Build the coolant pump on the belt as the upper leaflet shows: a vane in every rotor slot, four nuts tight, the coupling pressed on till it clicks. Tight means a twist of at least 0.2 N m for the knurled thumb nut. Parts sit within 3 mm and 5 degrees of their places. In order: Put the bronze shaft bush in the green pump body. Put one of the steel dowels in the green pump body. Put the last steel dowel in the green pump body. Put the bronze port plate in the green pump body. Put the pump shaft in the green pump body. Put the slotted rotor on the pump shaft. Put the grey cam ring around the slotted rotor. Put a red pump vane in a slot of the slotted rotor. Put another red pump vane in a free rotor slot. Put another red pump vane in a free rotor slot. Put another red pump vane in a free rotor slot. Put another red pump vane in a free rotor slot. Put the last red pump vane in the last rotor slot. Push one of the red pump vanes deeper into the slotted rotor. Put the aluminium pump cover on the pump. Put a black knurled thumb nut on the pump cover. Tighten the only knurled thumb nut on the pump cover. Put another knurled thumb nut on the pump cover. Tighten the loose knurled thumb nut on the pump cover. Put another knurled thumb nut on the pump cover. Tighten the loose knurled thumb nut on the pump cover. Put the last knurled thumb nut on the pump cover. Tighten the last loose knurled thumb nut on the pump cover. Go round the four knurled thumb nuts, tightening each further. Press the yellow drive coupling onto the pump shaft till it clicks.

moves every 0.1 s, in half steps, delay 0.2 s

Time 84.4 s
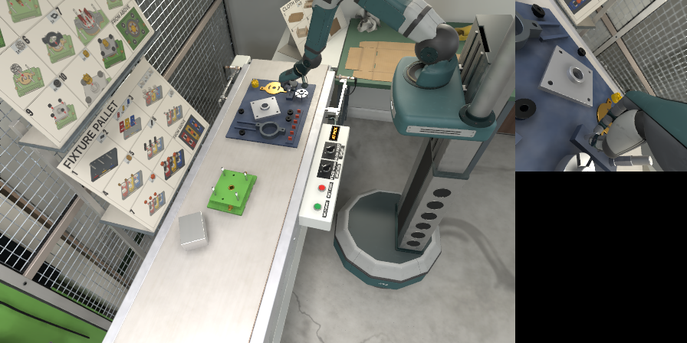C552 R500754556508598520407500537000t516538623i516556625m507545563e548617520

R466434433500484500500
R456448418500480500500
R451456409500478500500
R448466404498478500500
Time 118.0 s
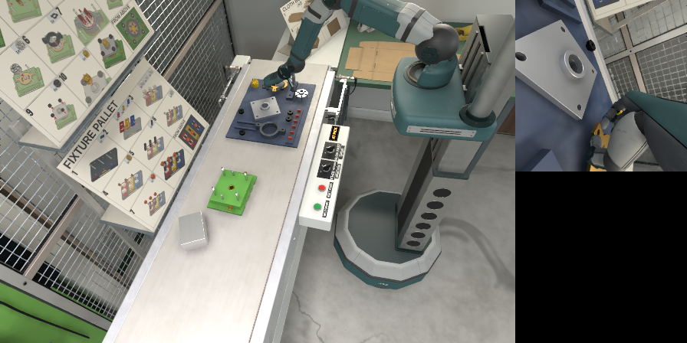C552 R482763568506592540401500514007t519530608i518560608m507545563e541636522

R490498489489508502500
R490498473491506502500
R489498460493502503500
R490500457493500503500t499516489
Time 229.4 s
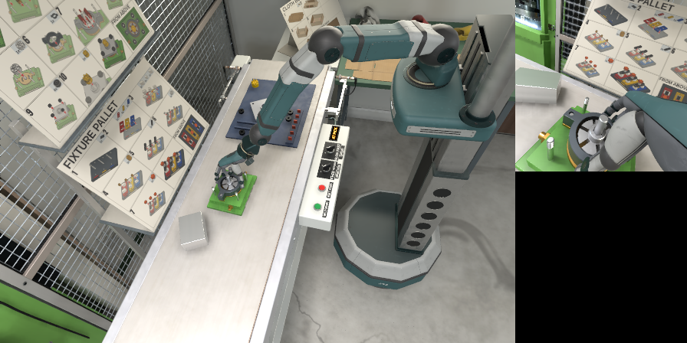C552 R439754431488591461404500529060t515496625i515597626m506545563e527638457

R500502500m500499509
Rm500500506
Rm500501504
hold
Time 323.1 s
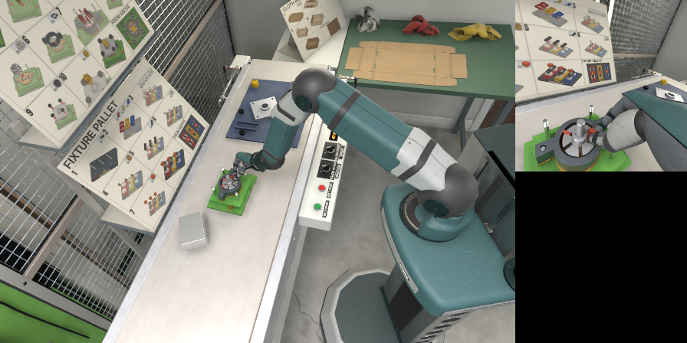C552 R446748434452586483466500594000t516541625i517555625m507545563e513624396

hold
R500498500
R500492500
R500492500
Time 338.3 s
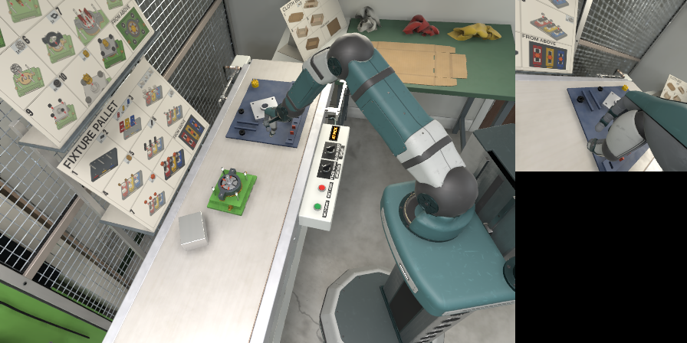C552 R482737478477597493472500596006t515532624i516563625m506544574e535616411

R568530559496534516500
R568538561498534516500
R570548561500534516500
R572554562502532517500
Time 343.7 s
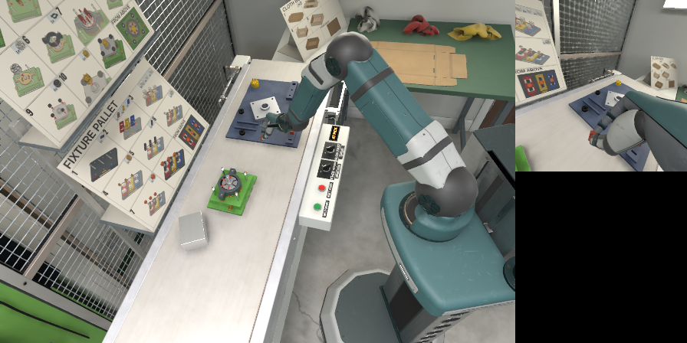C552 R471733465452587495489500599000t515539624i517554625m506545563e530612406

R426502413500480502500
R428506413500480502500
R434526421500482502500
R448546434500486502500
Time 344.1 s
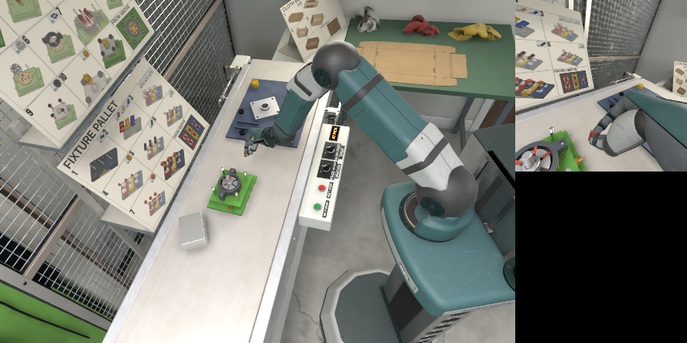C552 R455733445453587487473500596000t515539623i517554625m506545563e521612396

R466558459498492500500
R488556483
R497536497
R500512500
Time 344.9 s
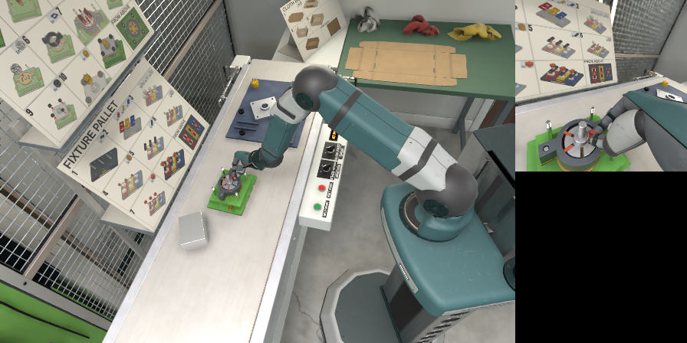C552 R446746433454587482465501594000t515539623i517554625m506545563e513622395

R500500500500500500500
hold
R502502500
R504506501
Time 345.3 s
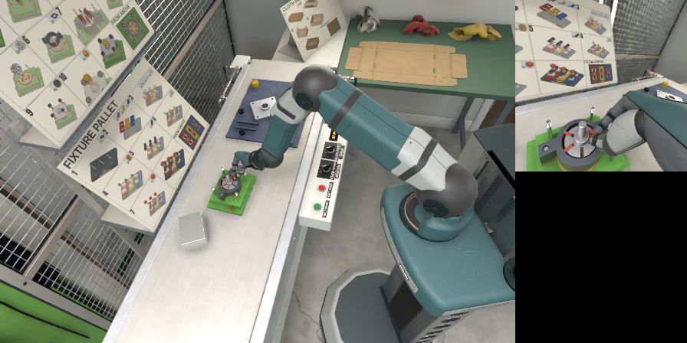C552 R446746433454587482465500593000t516539624i517554625m506545563e513622395

R506508501
R504506501
R502504499
hold
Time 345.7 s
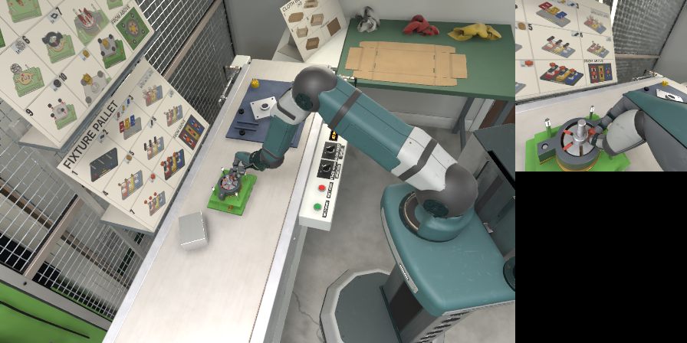C552 R446747434454587483465500594000t516539624i517554625m506545563e513623396

R498502500
R497502503
hold
hold
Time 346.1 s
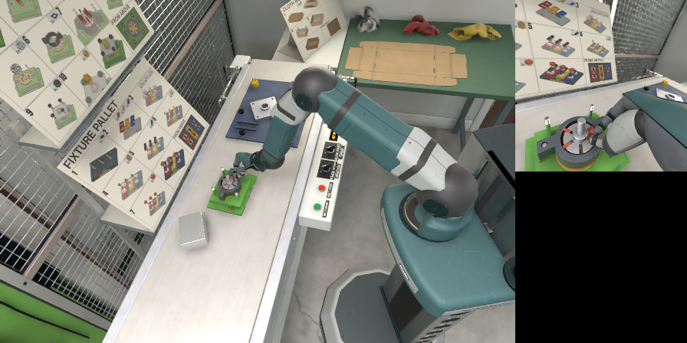C552 R446748434454587483465500594000t516539624i517554625m506545563e513624396

hold
R503500497
hold
hold
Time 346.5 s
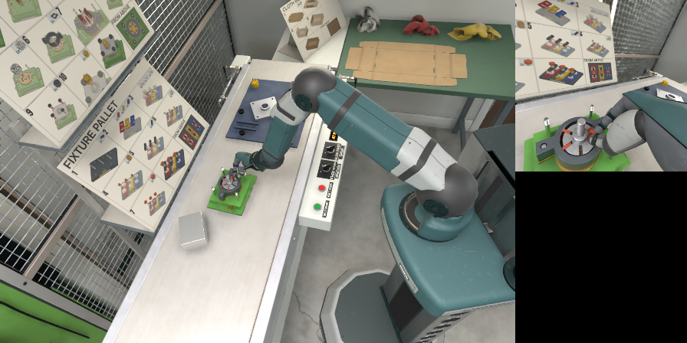C552 R446748434454587483465500594000t516539624i517554625m506545563e513624396

R500500502
R497502503
R497502503
hold
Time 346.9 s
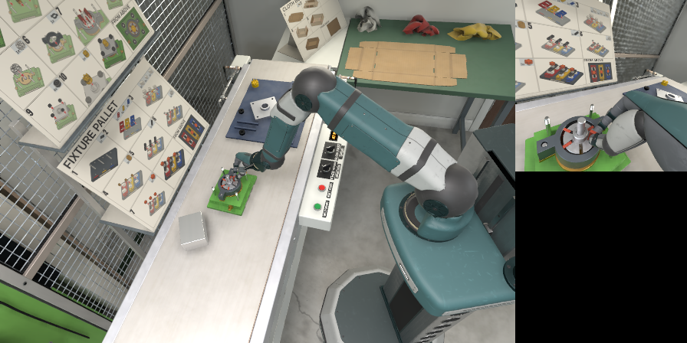C552 R446748434454587483465500594000t516539624i517554625m506545563e513624396

R502500500
R502500499
hold
R500502500
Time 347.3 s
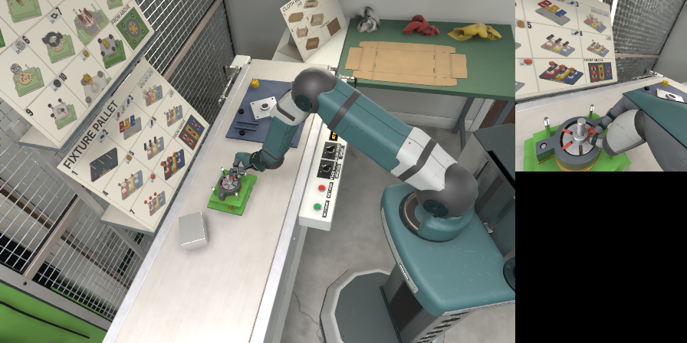C552 R446748434454587483465500594000t516539624i517554625m506545563e513624396

R500502500
hold
hold
R498504500500498498500
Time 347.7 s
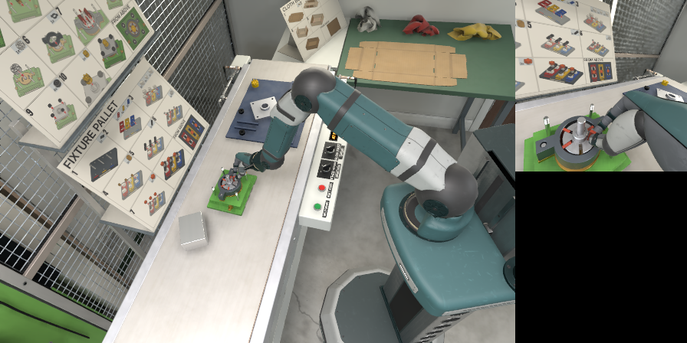C552 R446748434454587483465500594000t516539624i517554625m506545563e513624396

R496508501501494494500
R493506503505488489500
R490500506508484483500
R490498506508480481500
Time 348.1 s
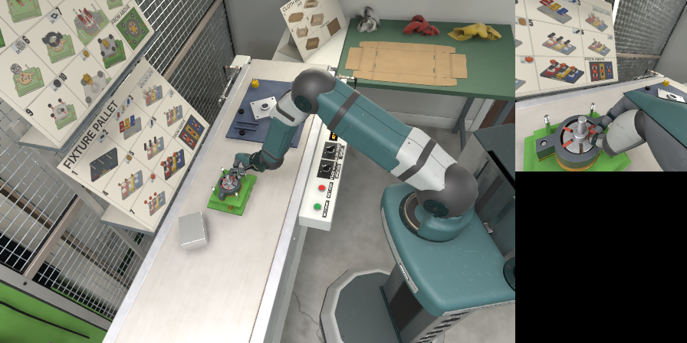C552 R446750434457588482462500593000t516539624i517554625m506545563e512625396

R490498506511478480500
R492498506510476482500
R492498506512476482500
R492500506512476484500
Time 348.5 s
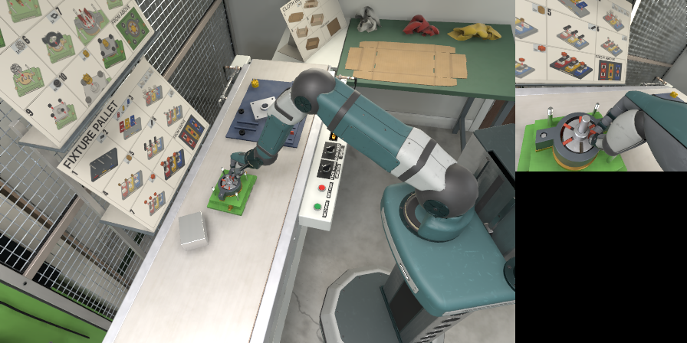C552 R445750434470594483451500587000t516539624i517554625m506545563e512624395

R492500508512476484500
R490500508512476484500
R490500506511476486500
R490500506513476487500
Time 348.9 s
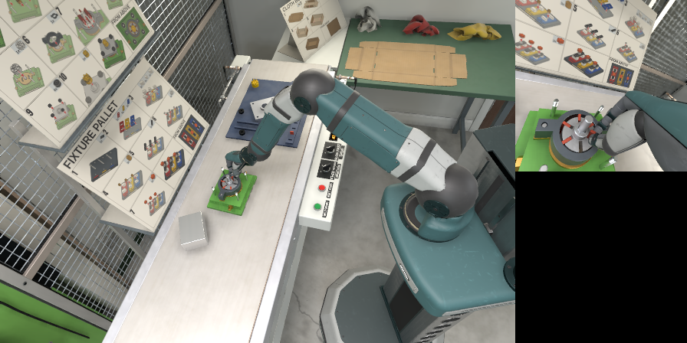C552 R444749436486598488435500576000t517539624i517554625m506545563e512625395

R490500506515474489500
R489500504515474489500
R489500504515474489500t501511496i501492497
R489500504515474489500
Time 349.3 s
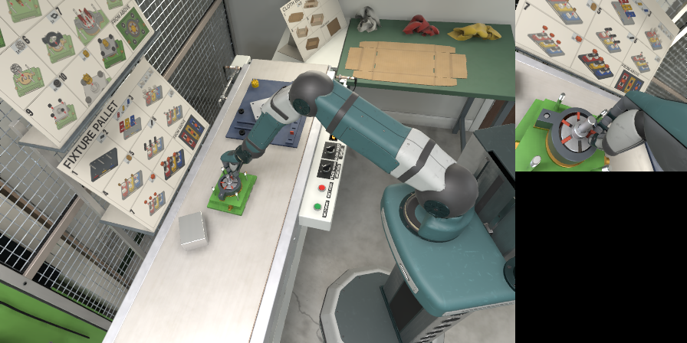C552 R443749437496600496422500563000t517538624i517553625m506545563e511626395

R489500504514476491500
R489502504514476493500
R489502502514478493500
R493500496509486496500
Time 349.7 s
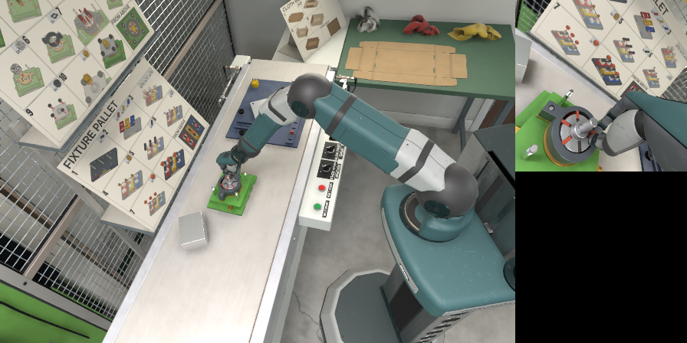C552 R441749437504600506412500548000t516538624i517553625m506545563e510627394

R494502492504492499500
R497502493
hold
hold
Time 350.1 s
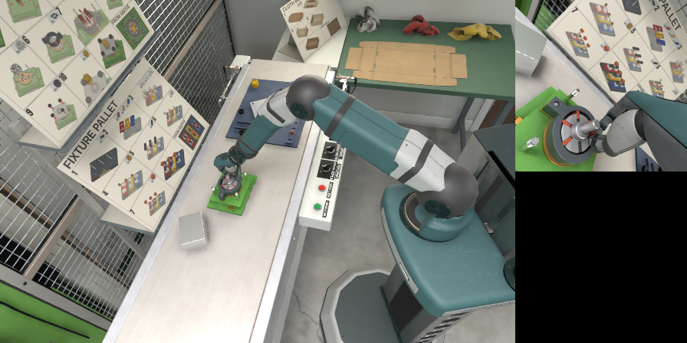C552 R440749437505599512408500540000t515538624i517553624m506545563e510627393

hold
Rt501506498i500496499
Rt500499500i500499500
Rt500498500i500502500
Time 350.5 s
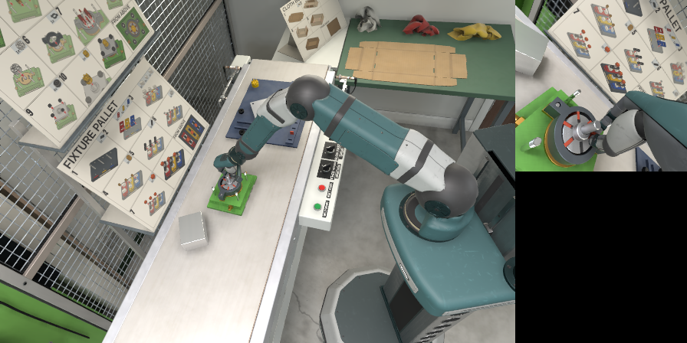C552 R440749436505599512408500540000t515538624i517553625m506545563e510627393

Rt501496500i500504500
Rt501497500i500505500
hold
Rt500498500i499503500m500499503
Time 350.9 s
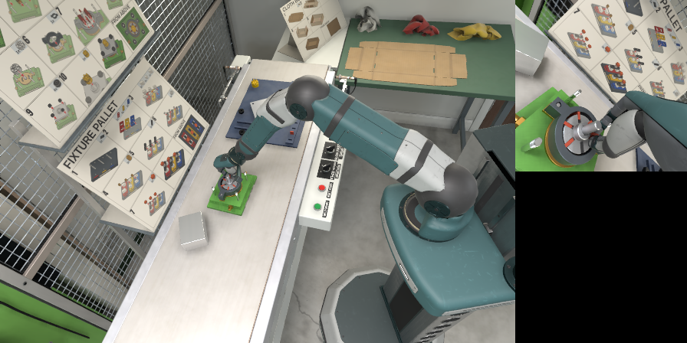C552 R440750436505599512408500540001t515535624i517556625m506545562e510627393

Ri499503500m500499504
R500494500m500499508
R500482500
R500464500m500500504
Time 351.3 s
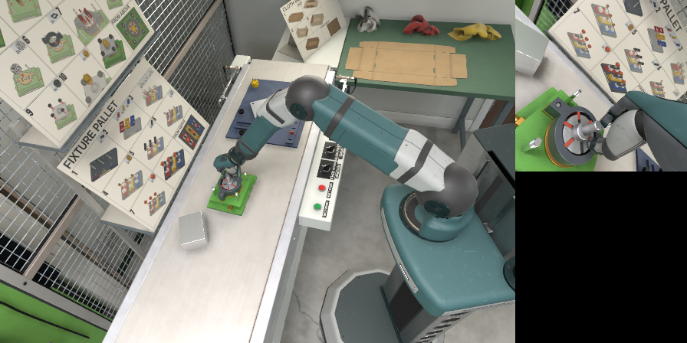C552 R440750436505599512408500540004t515533624i516560625m506544565e510627393

R500444500i500501500m500500502
R510442511498506501500m500500502
R529456527493518504500m500500502
R544474541488528506500m500500502
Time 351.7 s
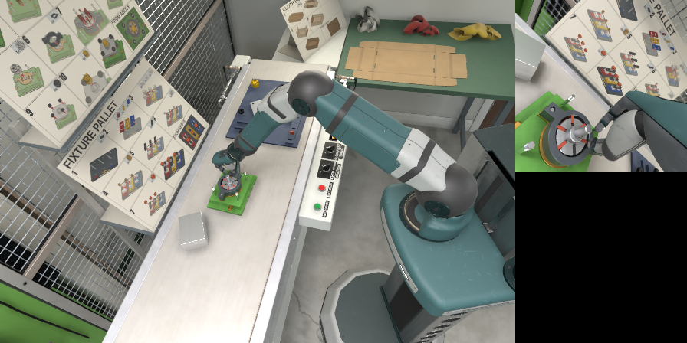C552 R439741437505599512408500540005t515532624i516562625m506544571e513619392

R552488549486534507500m500500502
R554498550486534507500
R554500550488534509500
R554500550489534510500
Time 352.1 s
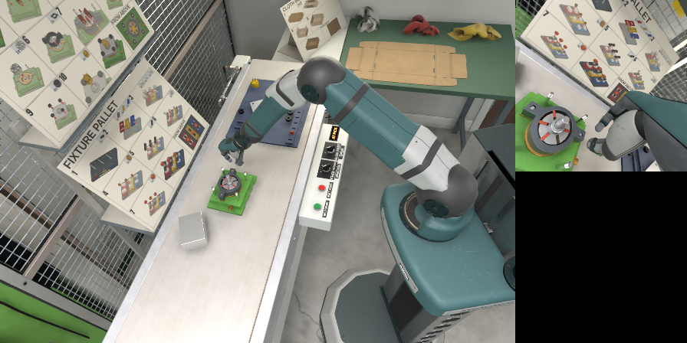C552 R448736444502600503418500558006t515532624i516562625m506543574e518615396

R556500550489534510500
R556500550489534512500
R556500550491534512500
R559502549491534512500
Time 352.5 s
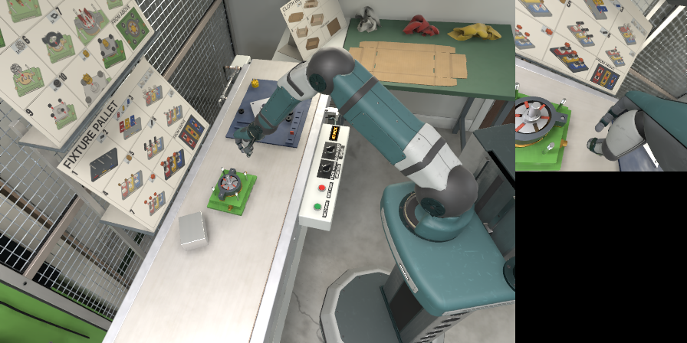C552 R459736454494600495435500576006t515532624i516562625m506543574e524614401

R558500550493534513500
R560500551492534515500
R560500551494534515500
R562504551494534515500
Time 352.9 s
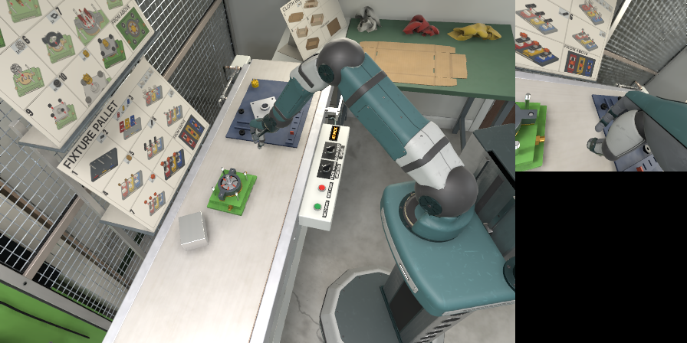C552 R470736464483598492455500590006t515532624i516562625m506543574e529614406

R562506551494534515500
R562514549496534516500
R564520550498534518500
R566530552498534518500
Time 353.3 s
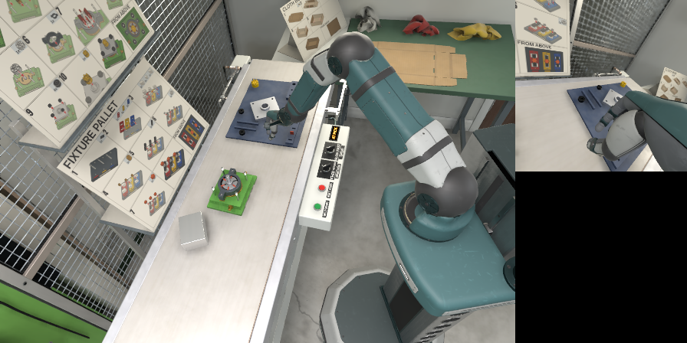C552 R482737474470595493479500598006t515532624i516562625m506543574e535615411

R567538555500532518500
R569548555502532519500
R569552555502532519500
R564550550502528517500
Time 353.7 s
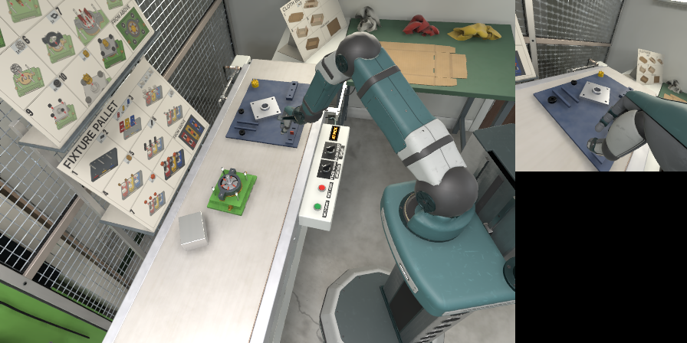C552 R493742484458591500500500600006t515532624i516562625m506543574e539620416

R553542539503522513500
R537528527504516509500
R519512515
R507502504
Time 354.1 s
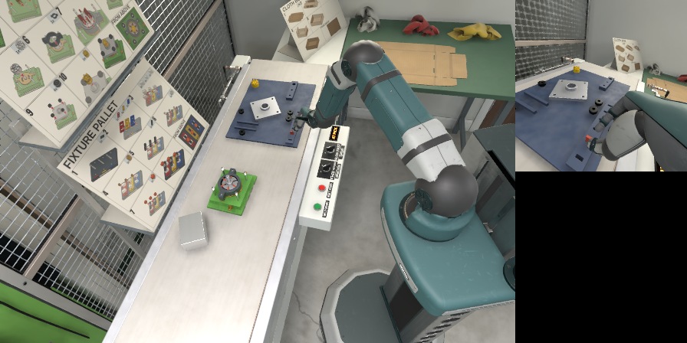C552 R505753495448585511521501598006t515532624i516562625m506543574e545632425

hold
R502500500500500500500
hold
hold
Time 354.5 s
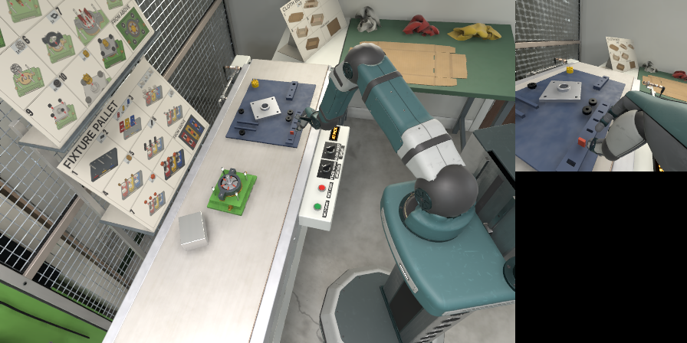C552 R507754496447584513523500597006t515532624i516562625m506543574e545632425

hold
R500500500
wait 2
R485506503500498500500
R472514506500496500500
R472526508500496500500
R481534504
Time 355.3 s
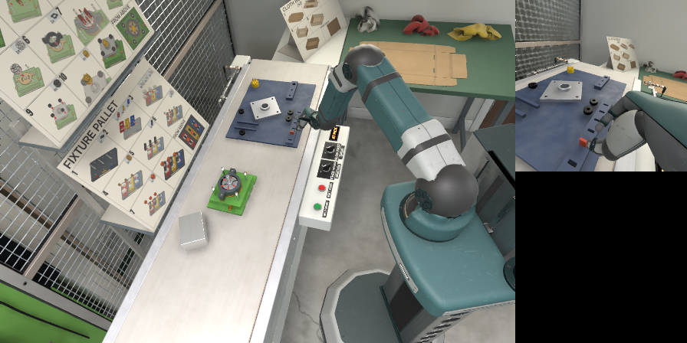C552 R504755497447584512522500598006t515532624i516562625m506543574e544634425

R491532502500498500500
R498524500
R500512500
hold
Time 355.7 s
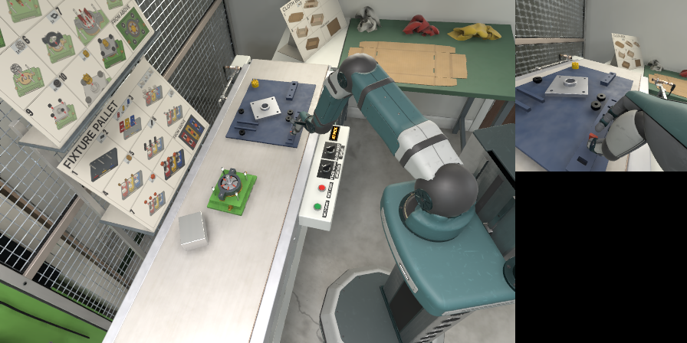C552 R501761497447584511520500598006t515532624i516562625m506543574e542639426

hold
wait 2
Rt500504500i500497500
hold
hold
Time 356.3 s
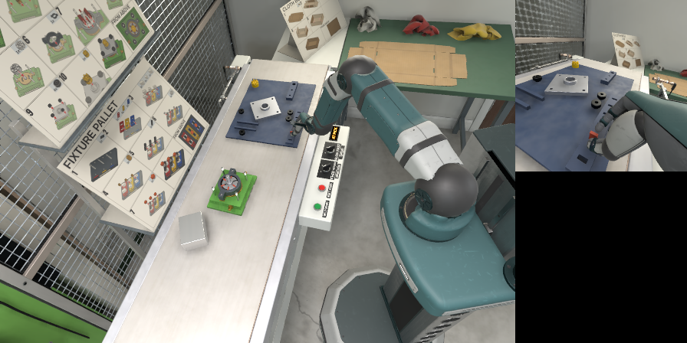C552 R501762497447584511520500598005t515533624i516562625m506543574e542641426

Rt500504500i500497500
Ri500497500
Rt499503500i500497500
Rt499504500i500496500
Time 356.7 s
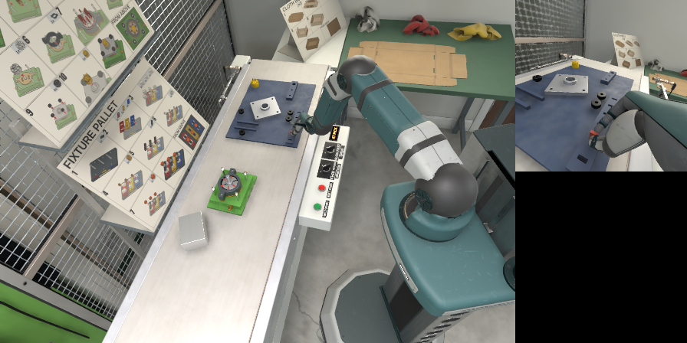C552 R501762497447584511520500598000t516538624i516558625m506544574e542641426

Rt499499500
Rt500501500i500499500
Rt501506498i501496498m500500499
Rt501511496i501492497m500500497
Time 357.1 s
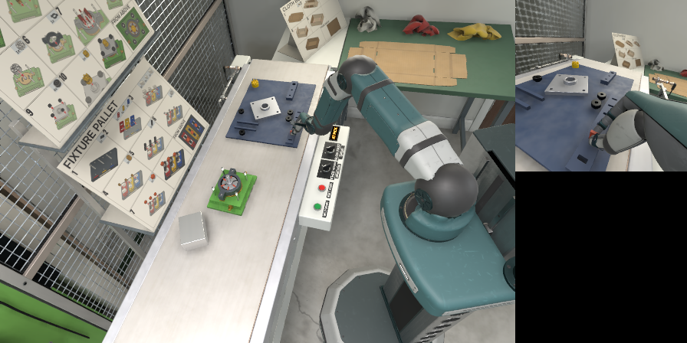C552 R501762497447584511520500598000t515537625i516556626m506544574e542641426

Rt501512495i501491496
Ri502490496m500500497
Rt501511496m500500497
R500500500m500500497
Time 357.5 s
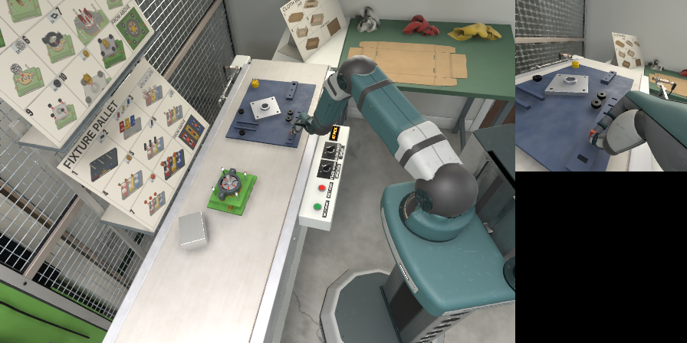C552 R501762497447584511520500598000t515540624i516555625m506544571e542641426

Ri501491497m500500497
hold
R500496500m500500497
R497478497
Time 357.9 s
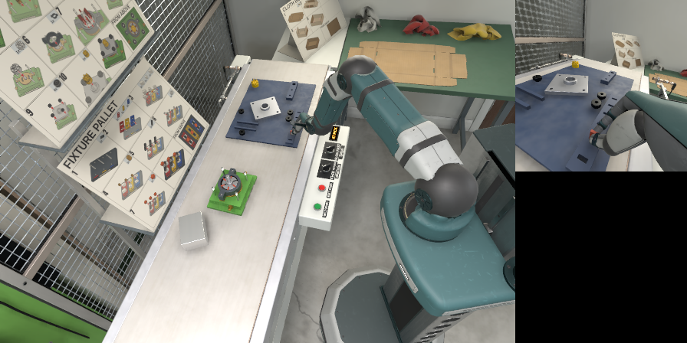C552 R501762497447584511520500598000t516540624i516555625m506544568e542641426

R492456490500498500500
R474438469500494500500m500500497
R456432449500490500500
R443428437500488502500
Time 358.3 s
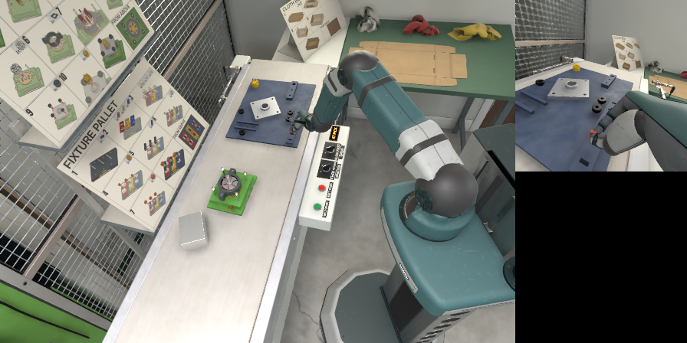C552 R500754495447584510519500598000t515540624i516555625m507544565e542633424

R440430433500486502500
R436436430500484500500
R431446424500482500500
R426460419500482502500
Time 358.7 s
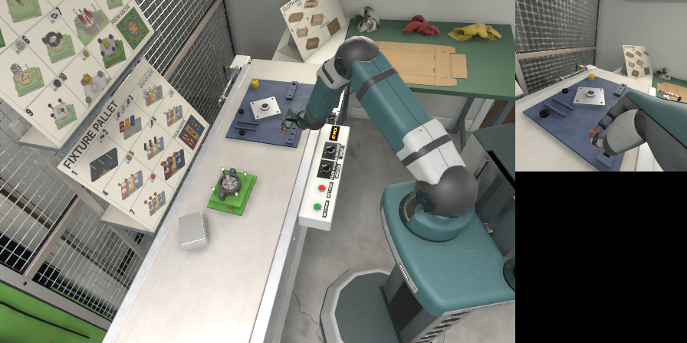C552 R488740481446584505509500600000t515540624i516555625m507544563e537619415

R423474416500482502500
R421488414500480502500
R421496414498480501500
R420500413500480502500
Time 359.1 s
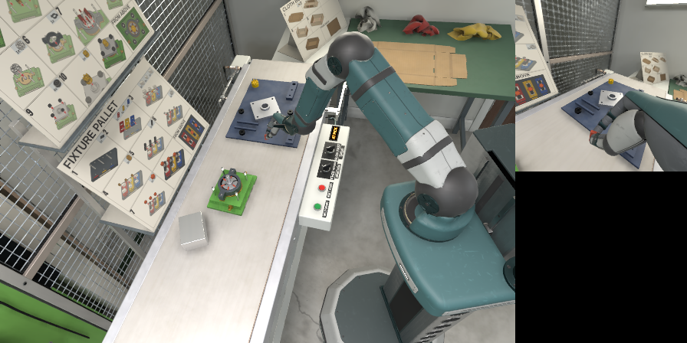C552 R475734467445583499498500600000t515540623i516555625m507544563e533614408

R420500412500480502500
R422502412500480502500
R424504412500480502500
R432526423500482502500
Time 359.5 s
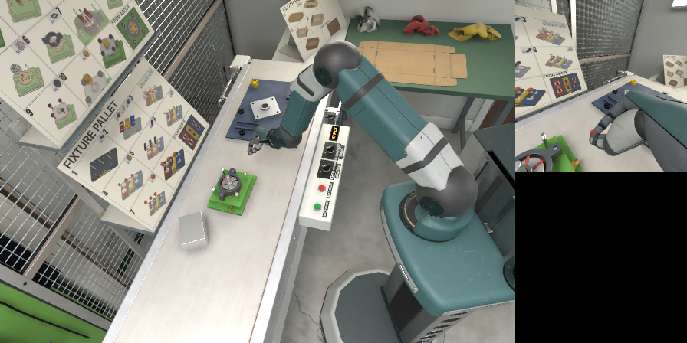C552 R458734447445583490482500598000t515540623i516555625m507544563e523613399

R441546435500484502500
R464560459
R486556482
R499536496
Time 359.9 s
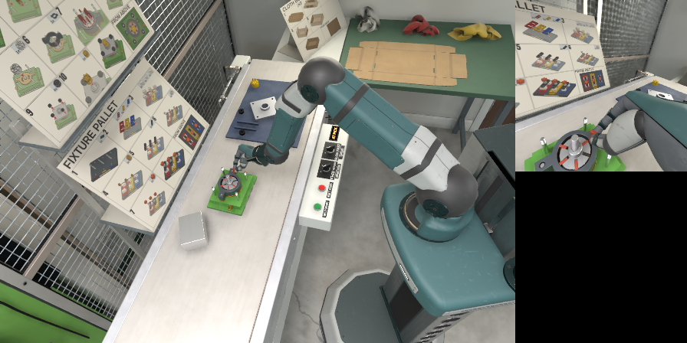C552 R446742434445582484471500596000t515540623i516555625m507544563e514620395

hold
R500500500500500500500t503510497i502490496m500501499
hold
R500500502
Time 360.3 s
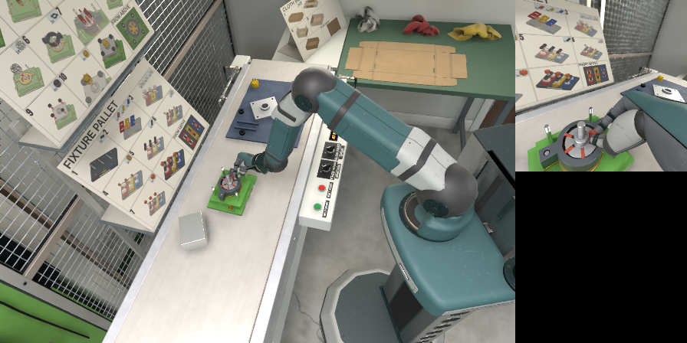C552 R446746433445582484471500596000t515540624i516555625m507544563e513624396

R502506500
R502510500
R502508499
R502504499
